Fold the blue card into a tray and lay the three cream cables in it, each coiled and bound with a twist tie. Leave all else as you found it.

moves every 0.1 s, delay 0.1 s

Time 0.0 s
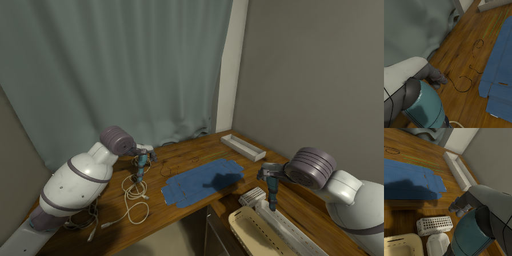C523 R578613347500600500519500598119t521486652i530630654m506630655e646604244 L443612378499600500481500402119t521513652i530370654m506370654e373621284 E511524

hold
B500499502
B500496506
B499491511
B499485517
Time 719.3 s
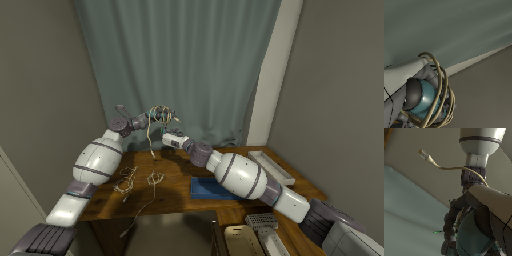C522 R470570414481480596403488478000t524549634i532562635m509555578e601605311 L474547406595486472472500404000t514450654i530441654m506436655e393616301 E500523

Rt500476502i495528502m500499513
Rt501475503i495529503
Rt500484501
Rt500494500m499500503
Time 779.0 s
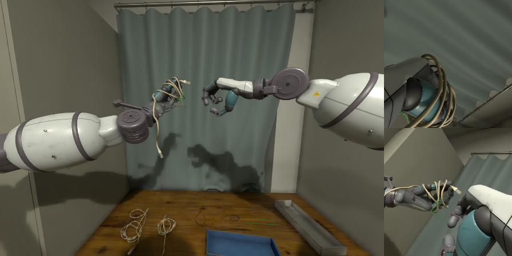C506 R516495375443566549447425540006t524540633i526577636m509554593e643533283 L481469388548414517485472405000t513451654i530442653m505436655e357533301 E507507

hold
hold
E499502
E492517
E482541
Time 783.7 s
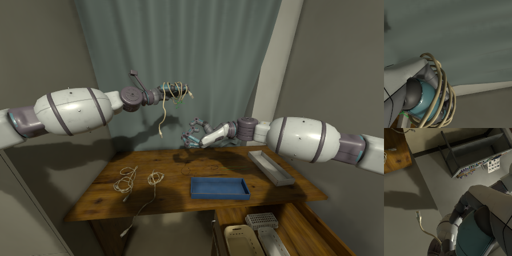C522 R493553378415472544448540425020t524530634i525587635m509554593e638548300 L491517414598481505500473404000t513451654i530442653m505436655e363536302 E500523

R485517503465498502500e487503513 L508516509500501508500
R490509502478498502500e491502508 L506507505500501505500
L502502502
hold
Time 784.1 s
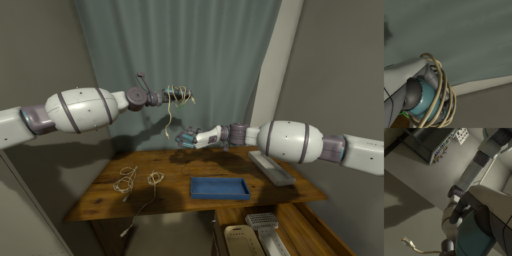C522 R487560380414491551449500414020t524530634i525587635m509554593e633549304 L495523417600491503500474403000t513451654i530442653m505436655e366535304 E500523

hold
hold
hold
R499500502
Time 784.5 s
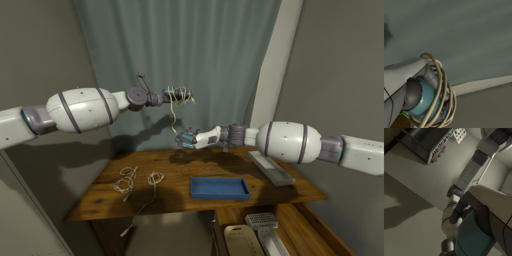C522 R487560380414491550449500414020t524530634i525587635m509554593e633549305 L495524418600491503501474403000t513451654i530442653m505436655e366535305 E500523

L500500501
hold
R500500500
hold
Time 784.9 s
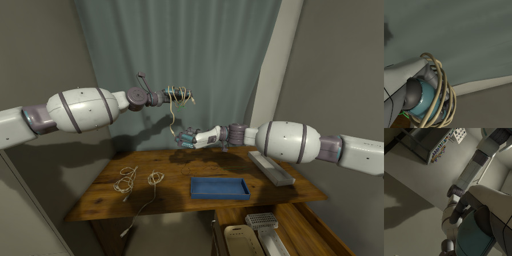C522 R487560380414491550450500414020t524530634i525587635m509554593e633549305 L495524418600491503501474403000t513451654i530442653m505436655e367535305 E500523

hold
hold
hold
hold
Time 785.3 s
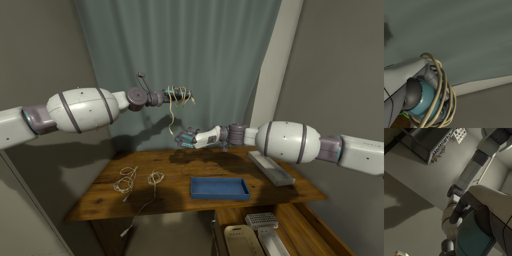C522 R487560381414491550449500414020t524530634i525587635m509554593e632549305 L495524418600491503501474403000t513451654i530442653m505436655e367535305 E500523

hold
hold
hold
hold
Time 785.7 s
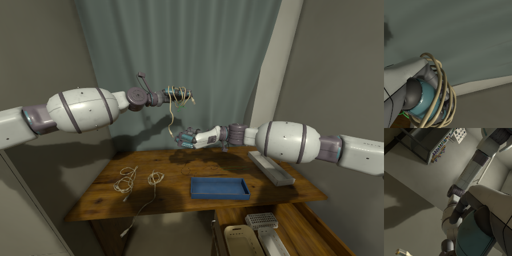C522 R487560381414491550449500414020t524530634i525587635m509554593e632549305 L495524418600491503501474403000t513451654i530442653m505436655e367535305 E500523

hold
hold
hold
hold
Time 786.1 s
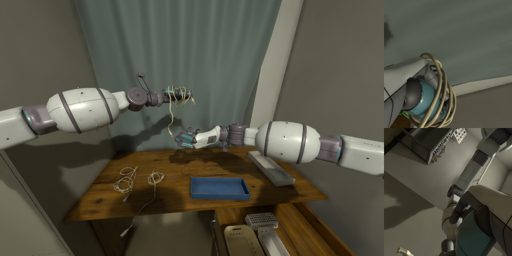C522 R487560381414491550449500414020t524530634i525587635m509554593e632549305 L495524418600491503501474403000t513451654i530442653m505436655e367535305 E500523

hold
R491501507500511501500
R482502515501521502500
R478503517502525502500
R478502517502524501500
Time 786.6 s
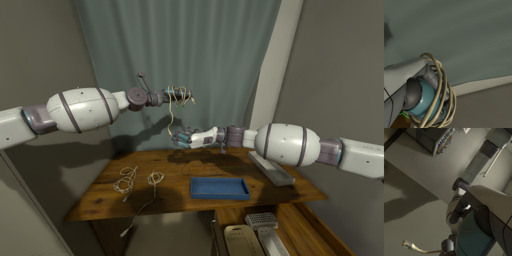C522 R484561384422490562438500422021t524530634i525587635m509554593e632553305 L495524418600491503501474403000t513451654i530442653m505436655e366535305 E500523

R481502517501520501500
R484501516501516501500
R487500515501511501500
R489499514501507501500 L500500500
